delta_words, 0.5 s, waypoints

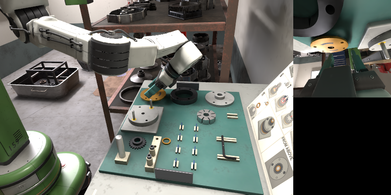R -21 444 792, -68 70 20, -25 4 -97, 56. Base. Camera 507, -4 52 85, 100 8 0

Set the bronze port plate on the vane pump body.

R right 1 down 22 near 1 tipaway 0 B500500500
